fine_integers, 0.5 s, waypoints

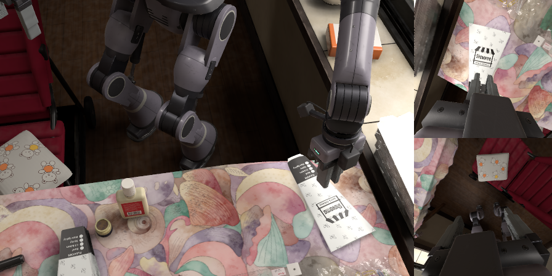R 459 16 263, 0 0 -100, 0 -100 0, 94. L 293 702 78, 8 12 -99, 88 -47 1, 16. Camera 811 748 833, -48 -33 -81, -58 81 1
45885,1637,26271,-31413,7,5,9400,29262,70176,7807,-26344,-15812,-1978,1607

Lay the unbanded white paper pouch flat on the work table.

45877,1636,26270,-31415,5,7,9400,29325,70144,1565,-26351,-15784,-2000,1607
